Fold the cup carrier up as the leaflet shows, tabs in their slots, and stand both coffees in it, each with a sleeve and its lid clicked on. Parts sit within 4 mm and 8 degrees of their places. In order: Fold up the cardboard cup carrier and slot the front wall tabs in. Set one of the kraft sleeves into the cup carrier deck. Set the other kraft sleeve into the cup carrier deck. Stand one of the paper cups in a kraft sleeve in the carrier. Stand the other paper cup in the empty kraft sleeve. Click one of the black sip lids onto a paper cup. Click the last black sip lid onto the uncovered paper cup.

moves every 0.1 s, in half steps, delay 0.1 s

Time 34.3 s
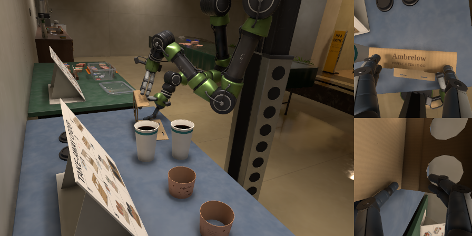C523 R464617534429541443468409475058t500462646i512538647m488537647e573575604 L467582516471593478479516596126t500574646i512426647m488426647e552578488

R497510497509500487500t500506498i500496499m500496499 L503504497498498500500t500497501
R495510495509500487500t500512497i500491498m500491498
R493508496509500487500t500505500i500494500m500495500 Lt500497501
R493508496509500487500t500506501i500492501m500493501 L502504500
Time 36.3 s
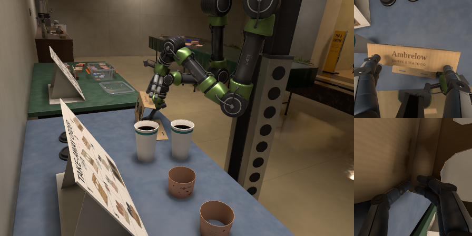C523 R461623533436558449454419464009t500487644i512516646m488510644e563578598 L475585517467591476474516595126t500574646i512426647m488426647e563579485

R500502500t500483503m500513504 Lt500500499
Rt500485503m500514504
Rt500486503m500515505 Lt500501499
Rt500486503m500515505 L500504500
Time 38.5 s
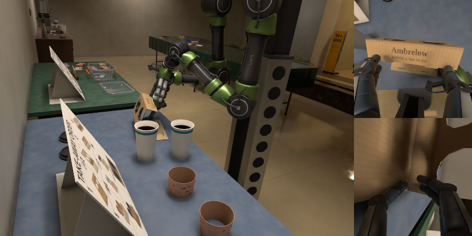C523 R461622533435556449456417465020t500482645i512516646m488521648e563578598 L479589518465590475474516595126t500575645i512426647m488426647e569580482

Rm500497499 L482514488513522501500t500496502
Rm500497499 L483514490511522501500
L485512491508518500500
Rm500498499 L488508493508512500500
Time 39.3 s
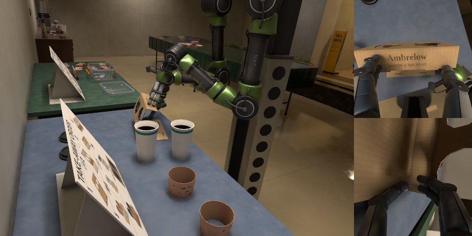C523 R461622533436557449455418465017t500482645i512516646m488516646e563578598 L476590517460591493489503599126t500572647i512426647m488426646e572580481

L489502497504488501500t500502499
L487504497502488500500t500503498
L489508499496490499500
L492508500493494498500t500502499
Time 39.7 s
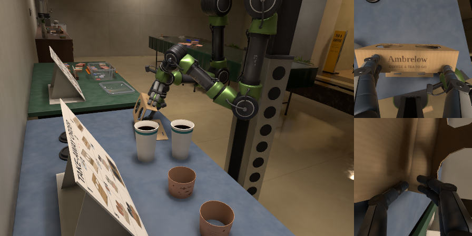C523 R461622533436557449455418465017t500482645i512516646m488516646e563578598 L475590516460591492483502599126t500574646i512426647m488426646e573580481

L496506501491494498500
L499502502489492497500
L499500504486490495500
Rt500487504 L500496508483488496500
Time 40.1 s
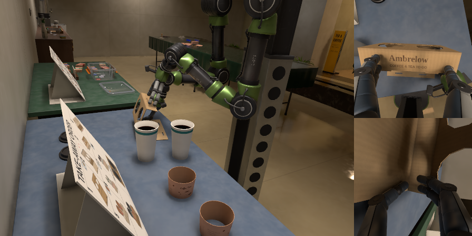C523 R461622533436557449455418465017t500482645i512516646m488516646e563578598 L475590516462591485479507598126t500575645i512426647m488426647e571580481

L500496508482488494500
L500496508484488496500
Rt500487503 L499500504489492497500
hold
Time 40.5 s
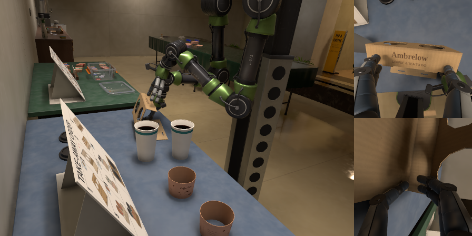C523 R461622533435557449456418465016t500483646i512516646m488516646e563578598 L476588517465590476473515595126t500574646i512426647m488426647e567579483

Lt500501500
hold
hold
R501504504t500486502
R504492509 Lt500501500
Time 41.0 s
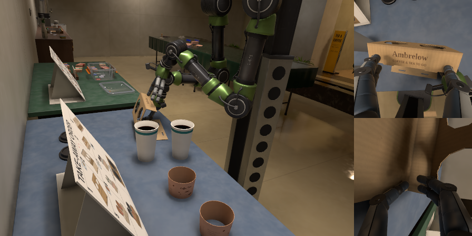C523 R461622533435556449456417465016t500483646i512516646m488516646e563578598 L476588517465590474472516595126t500575646i512426647m488426647e567579483

R506482523495502497500
R505474542492508492500 L498504500
R498466565486514485500t500493501
R491458579481520480500t500500501
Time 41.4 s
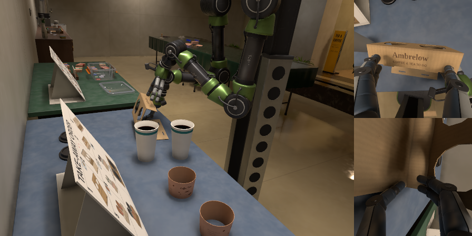C523 R461620536436557448454418467027t500473648i512516646m488516646e565577598 L476588517465590474472516595126t500576646i512426647m488426647e567580483

R487460571478526477500t500509498
R487466553480530476500t500511498
R486474534480532476500
R489482523479532474500t500505499
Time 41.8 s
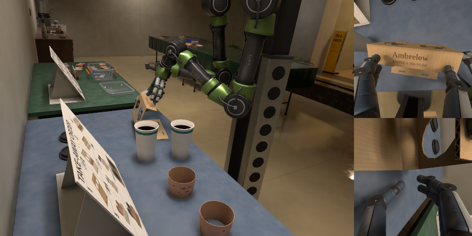C523 R459613548436559450440422484022t500477647i512516646m488516646e567577594 L476588517465590474472516595126t500576646i512426647m488426647e567579483

R490484517479534474500 Lt500499499
R487484516479534474500
R487486514481534474500
R487486514481532474500
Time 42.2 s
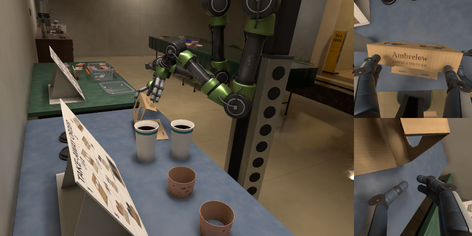C523 R457610552436563456428431507018t500482646i512516646m488516646e563578592 L476588517465590474472516595126t500575645i512426647m488426647e567579483

R486486512479532474500
R486486510479534474500 Lt500499501
R485484508479534474500
R483484506481534476500
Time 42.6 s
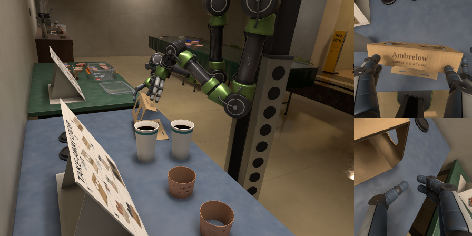C523 R454608554438568460422445529017t500482646i512516646m488516646e559579590 L476588517465590474472516595126t500575645i512426647m488426647e567579483

R483484504481534476500
R480482503481532474500t500496499i500504500m500504500
R473476499485532473500t500488499i500513500m500513500
R463470493490532469500t500480500i500521500m500521500
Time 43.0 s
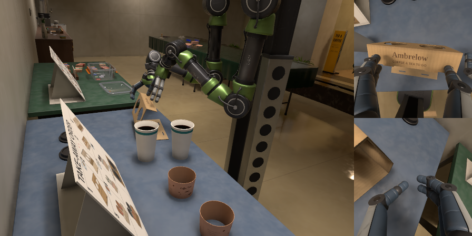C523 R451606555441573465423461550018t500481646i512517646m488517646e554579590 L476588518465590474472516595126t500575645i512426647m488426647e567579483

R455464485495532466500t500475500i500525500m500525500
R448460476497530466500t500473500i500528500m500528500
R451466463497530466500t500473500i500529500m500527500
R459474451499530465500t500478500m500525500 Lt500500501
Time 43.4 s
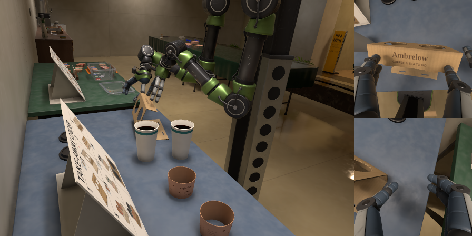C523 R444600553450582472428478566069t500456646i512542647m488542647e540579588 L476588518465590474472516595126t500575645i512426647m488426647e567579483

R475490442501530465500t500484499i500516499
R488500437506530466500
R501514432508530465500t500496500
R510522427508530467500i500502500 Lt500499500
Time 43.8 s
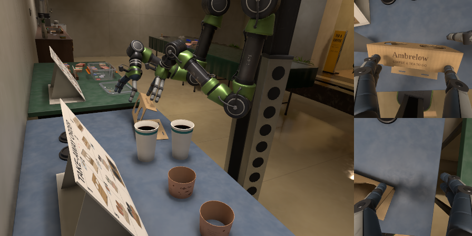C523 R439598544464591481438492578116t500433645i512565647m488566647e527577585 L476588517465590474472516595126t500576646i512426647m488426647e567579483

R519530421510530466500
R524536416510530466500
R525540411510532466500
R527540411509530469500
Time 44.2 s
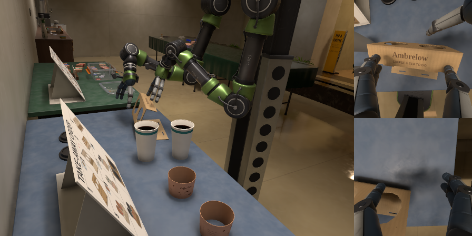C523 R441603531481598492452498588119t500431646i512568646m488567647e521575579 L476588517465590474472516595126t500575646i512426647m488426647e567579483

R523536422508526473500
R520528439507520478500
R513518462503514487500
R508508482500508494500
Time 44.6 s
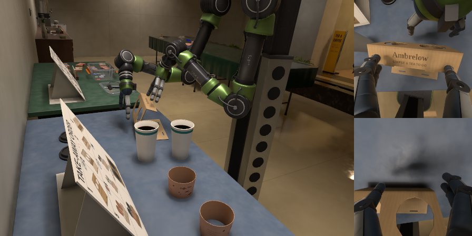C523 R445610518497600499466500594119t500431646i512568646m488567647e516573573 L476588517465590474472516595126t500575645i512426647m488426647e567579483

hold
hold
hold
R506520500500498500500 Lt500499500
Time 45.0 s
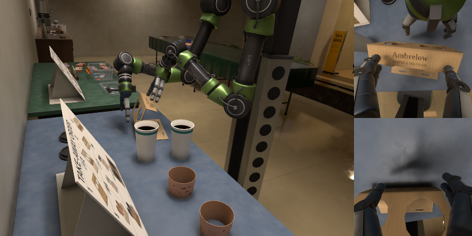C523 R446611516500600500470500595119t500431646i512568646m488567647e516573572 L476588517465590474472516595126t500575645i512426647m488426647e567579483

R510540499500498498500
R515556500501498498500
R515556502 L502504500t500498501
R516552504 L515512502498498500500
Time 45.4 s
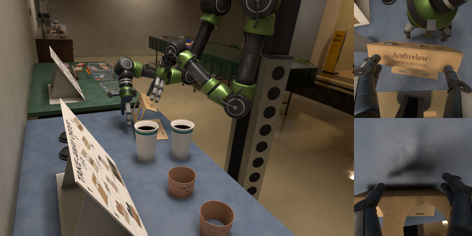C523 R448618515501600500469500595119t500431646i512568646m488567647e517573573 L476588517465590474472516595126t500575645i512426647m488426647e567579483

R517544504 L530522505497496503500
R522530507 L541530508497494505500
R529514507 L546534509498494507500
R524502506 L546538509498494507500
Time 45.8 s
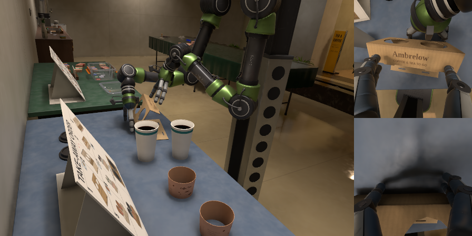C523 R451625516501600500469500595119t500431646i512568646m488567647e520574574 L480591518464589473470516594126t500576645i512426647m488426647e571580481

R520500505 L546540509498496509500
R517500504 L541544508498496509500
R516502504 L539548509498496509500t500497501
R513502503 L533552506498494509500
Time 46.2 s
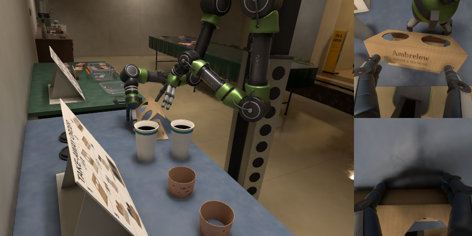C523 R454625517501600500468500595119t500431646i512568646m488568647e523575575 L488597520460587473467514593126t500576645i512426647m488426647e581579474

R509502504 L528554505499494511500
R507500502 L521554503501494510500t500496502
R507500502 L517550502501494510500
L511536501
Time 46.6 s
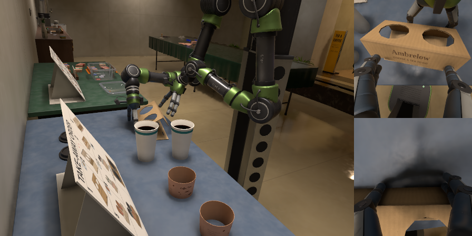C523 R455625517501600501468500595119t500431646i512568646m488568647e524576576 L493606521455585472464511593126t500576645i512426647m488426647e587577467

Rm500499500 L506522500
Lt500495502
hold
hold
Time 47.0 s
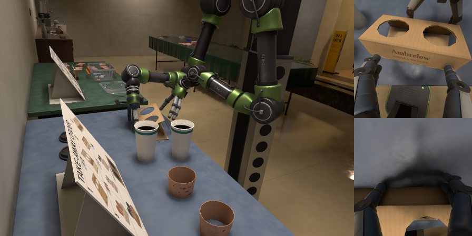C523 R455625517501600500468500595119t500431646i512568646m488568647e524576576 L494609522454584472463510592126t500576645i512426647m488426647e589576464

L500520500497496503500
R503500503 L502534500495496505500
Rt500500499 L502544501494494508500
L502546501494494510500
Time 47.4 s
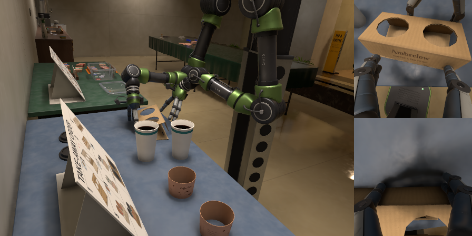C523 R455625517501600500468500595119t500431646i512568646m488567647e524576576 L494612522452583471462510592126t500575645i512426647m488426647e589576464

L502540501496496509500
R505500503 L502534500496496509500
L502530500
L500528498498498507500
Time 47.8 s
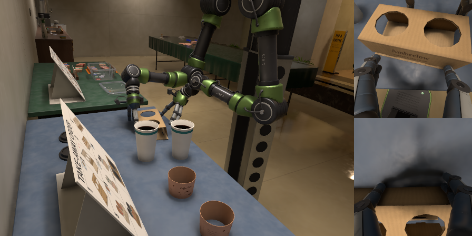C523 R455625517501600501468500595119t500432645i512568646m488567647e524576576 L495618522449580469460510591126t500575646i512426647m488426647e590575461

R505500503t500499501 L496524499498498507500
L491520496
L486516495
R505502503 L484514494
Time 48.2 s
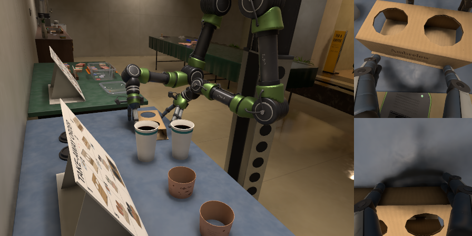C523 R455624517501600500468500595120t500431646i512568646m488567647e524576576 L494621522446578469461509591126t500574646i512426647m488426647e590575460

Rm500501500 L484512494498496500500
Rt500501500 L486510495t500498501
L488510495
L486512495
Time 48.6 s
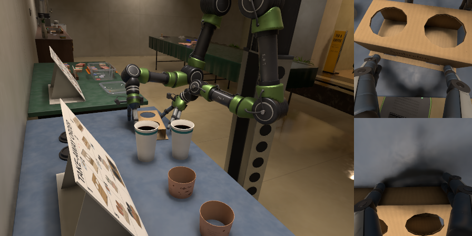C523 R455624517501600500468500595120t500431646i512568646m488568647e524576576 L493623522445578469461509592126t500575646i512426647m488426647e590575461

Lt500497501
hold
Rm500499500
hold
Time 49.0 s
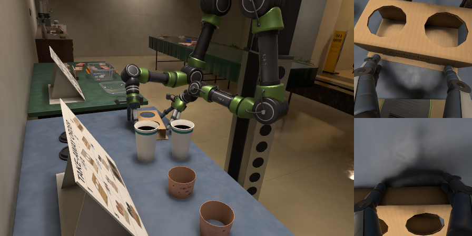C523 R455624517501600500467500594119t500431646i512568646m488568647e524576576 L492624521445578470462508592126t500576645i512426647m488426647e591575461

hold
R499490502t500495499i500504500m500504500 L506500500
R487474499 L519494503t500496502
R483444498t500495499m500505500 L528482503
R483416496t500498500m500502500 L529468499t500499500
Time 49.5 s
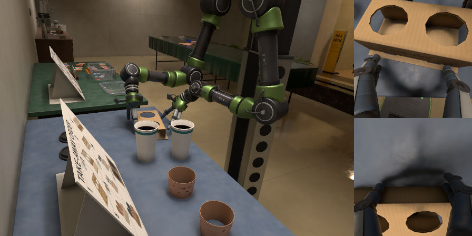C523 R454622517501600500468500595126t500427645i512571646m488572646e523575576 L494623522446578469460509591126t500573646i512426647m488426647e590575461

R489408497t500500501m500499500 L527446491t500502499
R494414500500500500500 L521430484t500503499
R495424505 L518430481
R495430514500500500500t500501500 L512436482
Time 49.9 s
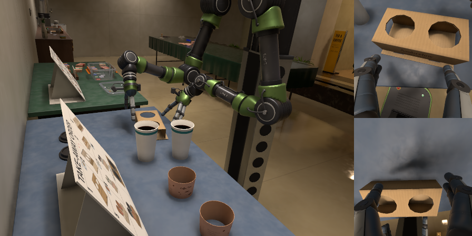C523 R452608517501600500469500595126t500427646i512572646m488571646e519574574 L498614520446578468459509591126t500574646i512426647m488426647e591574457

R497440521500508506500 L508434490
R499448529499516513500 L503424495
R498452540499524521500 L499404494
R496448549500528525500 L492388484t500496500i500504500m500504500
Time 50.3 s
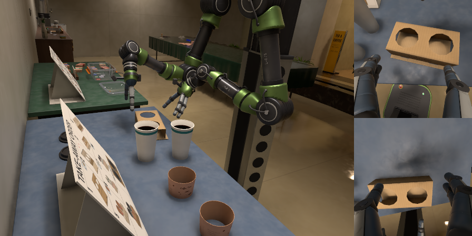C523 R451598520496600500474499597126t500428646i512572646m488571646e519574574 L499602518446578468459509591126t500575646i512426647m488426647e592574456

R493444555499532527500 L477390458500496500500t500490500i500509500m500509500
R494440559499532527500 L464406431501494498500t500496501i500503501m500503501
R492440560499534527500 L449436406505488497500t500499499i500501499m500502499
R492440560499534527500 L441464391509482494500t500497499i500503499m500504499
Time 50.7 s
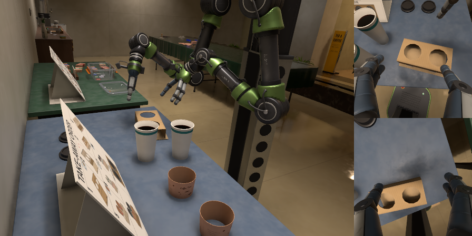C523 R449588530481598501492498600126t500428646i512572646m488571646e525576578 L494585510447579468457509590120t500569646i512431647m488432647e592575462

R492442560499534529500 L437484384509480494500t500497499i500503499m500504499
R493444555501532527500 L436492380509480494500t500496500i500504500m500504500
R495456547500530525500 L438496378507482494500t500495501i500504501m500504501
R497472536502526522500 L441498375507482496500t500490502i500508502m500509502
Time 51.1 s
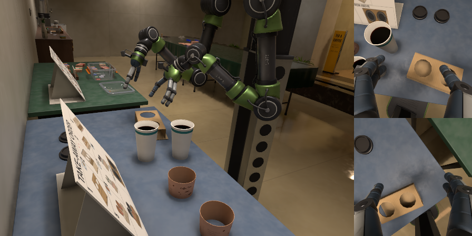C523 R447578539466594505512499599126t500428646i512572646m488571646e530578582 L484582490454583467448505585113t500566646i512435647m488436646e592577475

R499496527 L453498372507482496500t500498500i500501500m500502500
R500514523500508508500 L466498368507480494500t500502499m500498499
R500518516 L486496365507480494500
R501514510 L505496365509480494500
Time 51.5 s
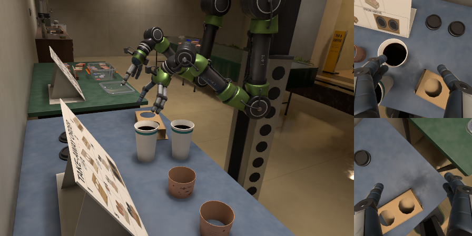C523 R446578544459591509522500598126t500428646i512572646m488571646e535579584 L476582468461586467440503580107t500562646i512438647m488439647e582579482

L526496367509480494500
L544498371508480492500m500499500
L560496378506482492500
L574498384506482492500
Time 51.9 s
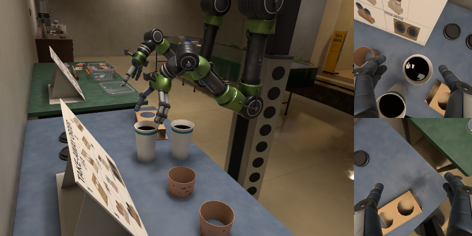C523 R446579545459591509522500598126t500428646i512572646m488571646e537579585 L480581445468589468431501572110t500564646i512437647m488437646e575579483

L583496390507482494500
L586498393507482494500
L587500397508480492500
L583506403508478490500
